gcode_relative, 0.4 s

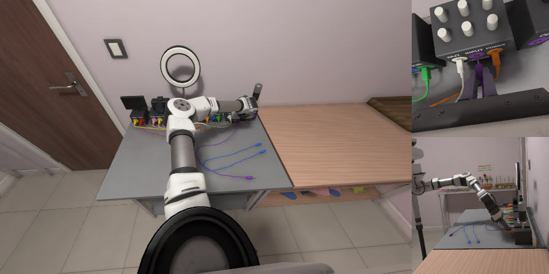R 885 -264 849, 53 -1 -85, -3 -100 0, 12. Base. Camera 249 -7 1412, 67 -6 -74, -9 -100 0

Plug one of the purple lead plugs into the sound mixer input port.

G91 G1 X14.8 Y-0.3 Z-0.1 A0.0 B0.0 C0.0 S0.0
